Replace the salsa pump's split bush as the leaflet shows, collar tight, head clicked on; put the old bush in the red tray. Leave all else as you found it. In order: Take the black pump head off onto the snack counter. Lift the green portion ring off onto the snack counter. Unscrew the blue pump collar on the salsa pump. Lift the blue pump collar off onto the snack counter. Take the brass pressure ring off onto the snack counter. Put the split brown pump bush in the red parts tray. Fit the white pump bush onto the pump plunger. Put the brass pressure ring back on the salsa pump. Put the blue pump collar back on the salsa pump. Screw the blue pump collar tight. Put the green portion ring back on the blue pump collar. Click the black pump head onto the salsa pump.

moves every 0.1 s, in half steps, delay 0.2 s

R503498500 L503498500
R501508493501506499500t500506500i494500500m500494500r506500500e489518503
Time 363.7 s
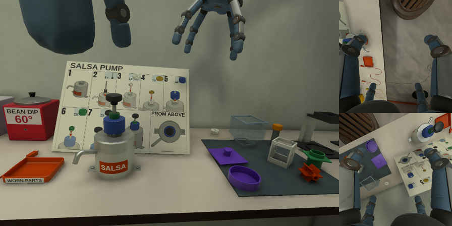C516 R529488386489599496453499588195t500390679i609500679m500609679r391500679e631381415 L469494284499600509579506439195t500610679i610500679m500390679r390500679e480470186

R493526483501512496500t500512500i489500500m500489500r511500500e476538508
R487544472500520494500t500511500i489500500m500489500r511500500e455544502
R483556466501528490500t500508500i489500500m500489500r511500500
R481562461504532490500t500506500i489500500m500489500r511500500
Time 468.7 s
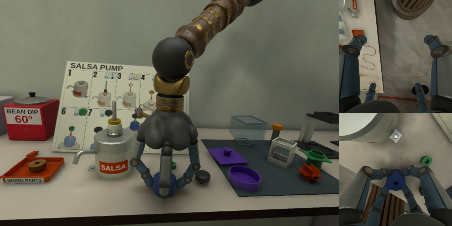C516 R502569340500600500600500499050t500466680i536500679m500536680r465500679e561439403 L415494270499600509579506439195t500610679i610500679m500390679r390500679e426470171

Rt500531484i460500476m500458476r539500476
R501496499t500533481i456500472m500454470r542500472
R501482499
R503464500i458499473
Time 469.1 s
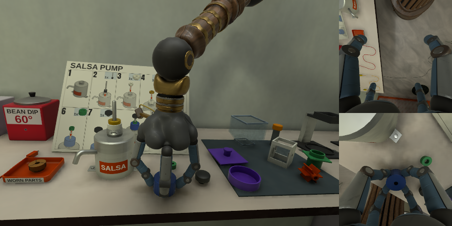C516 R502569340500600500600500499047t500468679i534500678m500534679r467500678e561439403 L415494270499600509579506439195t500610679i610500679m500390679r390500679e426470171

R501440501
R496420502
R485410508e497432503
R470406516e494426500 Le496500504
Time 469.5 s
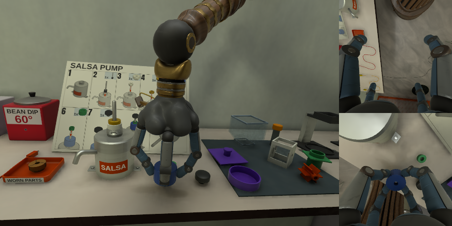C516 R502561340500600500600500499046t500468679i534501678m499534679r467500678e562434404 L415495270499600509579506439195t500610679i610500679m500390679r390500679e426470171

R454408521
R445414528
R437424532
R431430535e481462488
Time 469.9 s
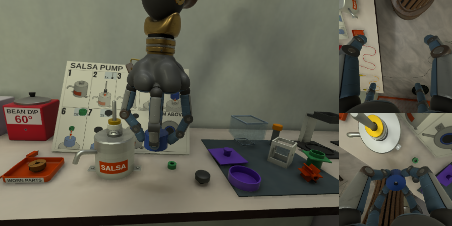C516 R496541343500600500600500499046t500468679i534501678m499534679r467500678e562419405 L415494270499600509579506439195t500610679i610500679m500390679r390500679e426470172

R431432535e481464488
R434434535e479472487
R442444531e482482490
R450456525e478492488
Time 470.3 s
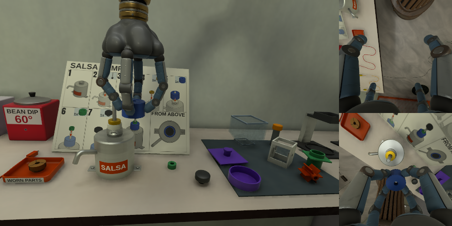C516 R479524352500600500600500500046t500468679i534501678m500534679r467500678e559410403 L415495270499600509579506439195t500610679i610500679m500390679r390500679e425470172

R463474520e480498490
R471494514501502501500e483506492
R486520509m502455471e486516495
R499536501
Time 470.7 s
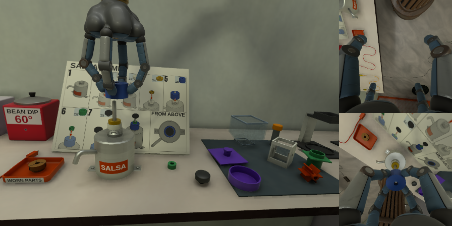C516 R468516358500600500600500499046t500468679i534501678m500534679r467500678e556407401 L415495270499600509579506439195t500610679i610500679m500390679r390500679e426470172

R503536500
R503528500
R504516498
R503506497
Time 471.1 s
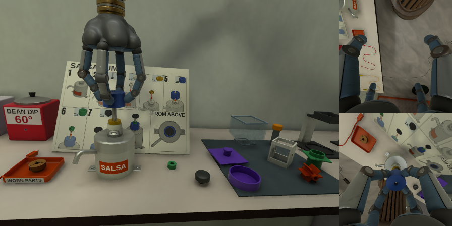C516 R467523358500600500600500499046t500468679i534500678m500534679r468500678e553411400 L415494270499600509579506439195t500610679i610500679m500390679r390500679e425470172

hold
R503498500
hold
hold
R503504500
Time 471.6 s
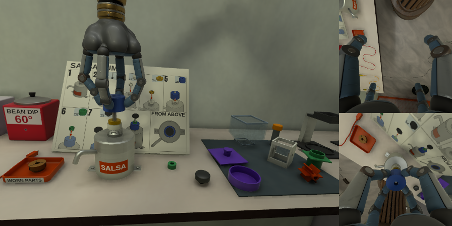C516 R467525358500600500600500499046t500468679i534500678m500534679r468500678e553413400 L415494270499600509579506439195t500610679i610500679m500390679r390500679e425470172

R503512500
R503518500
R503520500e490514496
R503528500e488514495
R503534500e488520495
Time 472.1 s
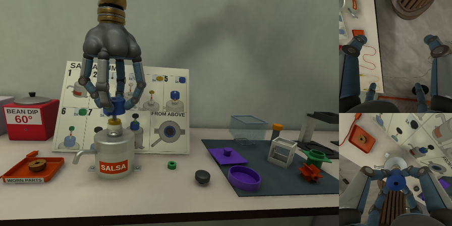C516 R467527358500600500600500499046t500468679i534500678m500534679r468500678e553415400 L415494270499600509579506439195t500610679i610500679m500390679r390500679e425470172

R501532499
R501520499
R504516498
R503514500500506500500
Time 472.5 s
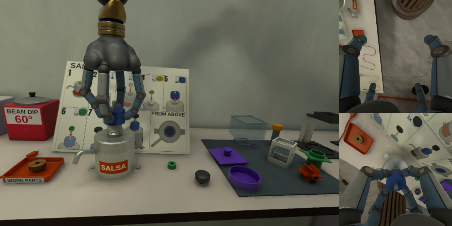C516 R467534359500600500600500499046t500468679i534500678m500534679r468500678e551418400 L415495270499600509579506439195t500610679i610500679m500390679r390500679e425470172

R503508500500540500500e494510497
R503502500501576501500e500506500
R504500501501592501500e500504500
R504500501499594501500e500504500
